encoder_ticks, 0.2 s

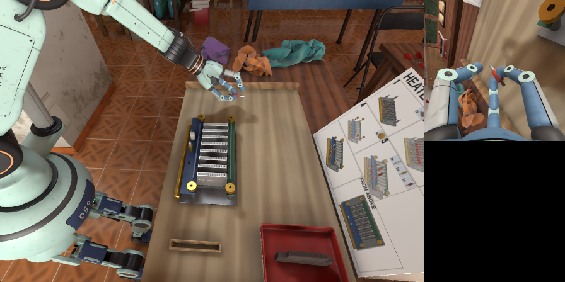R joints -45 31 102 -93 38 -53, 521 358 98, 76 0 -65, -65 11 -76, 24, tips 0 -32 146, 12 6 146, -13 6 146. Torso joints 217. Base. Camera 488 -250 566, -6 63 -77, 100 5 -3
1532,2396,3205,992,2481,1446,24,0,-32,146,12,6,146,-13,6,146,217,0,0,2048

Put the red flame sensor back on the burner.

1554,2355,3122,1353,2464,1288,9,0,-32,146,5,4,142,-7,5,143,217,0,0,2048
